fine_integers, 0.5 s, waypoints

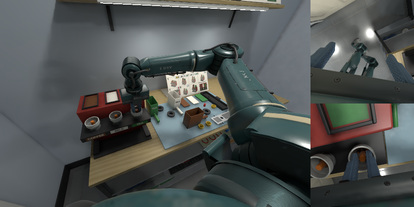R 462 -185 199, 15 -3 -99, -20 -98 0, 17. L 340 400 350, 0 -1 -100, 64 -76 1, 110. Base. Head -34 38. Camera 101 -48 529, 65 -44 -62, -56 -83 0
46204,-18489,19909,30987,-3125,2315,1742,33969,40006,34974,29426,10756,-22,11000,0,0,0,-5928,6627

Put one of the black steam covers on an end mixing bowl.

45979,-20497,23874,31308,-601,2248,5742,33957,39991,34987,29424,10757,-22,11000,-10,-8,-1,-5908,6622
